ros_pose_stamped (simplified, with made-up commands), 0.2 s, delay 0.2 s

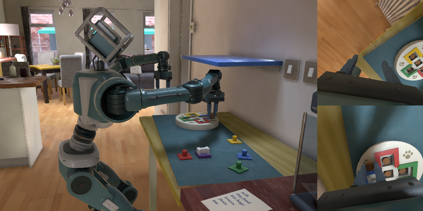R 591 -86 77, -1 0 -100, -100 8 0, 24. L 442 234 160, 0 0 -100, 42 -91 0, 70. Base. Camera -191 -1193 459, 38 89 -24, 92 -39 0
right_pose: {position: {x: 0.5906, y: -0.0858, z: 0.0773}, orientation: {x: 0.677, y: -0.736, z: -0.001, w: 0.003}}
right_gripper: {position: 0.0236}
left_pose: {position: {x: 0.4424, y: 0.2338, z: 0.1604}, orientation: {x: -0.976, y: -0.218, z: 0.002, w: 0.002}}
left_gripper: {position: 0.0699}
base: {forward: 0.0000, left: 0.0000, turn_left: 0.000}

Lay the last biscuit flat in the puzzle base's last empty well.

right_pose: {position: {x: 0.5936, y: -0.0259, z: 0.0747}, orientation: {x: 0.677, y: -0.736, z: 0.000, w: 0.001}}
right_gripper: {position: 0.0198}
left_pose: {position: {x: 0.4424, y: 0.2339, z: 0.1603}, orientation: {x: -0.976, y: -0.218, z: 0.002, w: 0.001}}
base: {forward: -0.0001, left: 0.0001, turn_left: 0.000}
